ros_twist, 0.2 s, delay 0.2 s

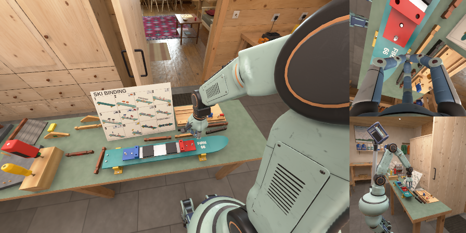R 359 42 117, 1 -1 -100, 100 0 1, 10, tips 0 -13 145, 12 7 144, -11 6 145. Base. Head -9 52. Camera 47 199 678, 61 -9 -78, -15 -99 0

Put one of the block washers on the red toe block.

twist: {linear: {x: -0.042, y: 0.029, z: -0.007}, angular: {x: 0.00, y: 0.00, z: 0.00}}
gripper: {position: 0.000}
thumb: {thumb_x: 0.000, thumb_y: 0.000, thumb_z: 0.000}
index: {index_x: 0.000, index_y: 0.000, index_z: 0.000}
middle: {middle_x: 0.000, middle_y: 0.000, middle_z: 0.000}
cmd_vel: {linear: {x: 0.000, y: 0.000}, angular: {z: 0.00}}
head: {pan: 0.00, tilt: 0.00}
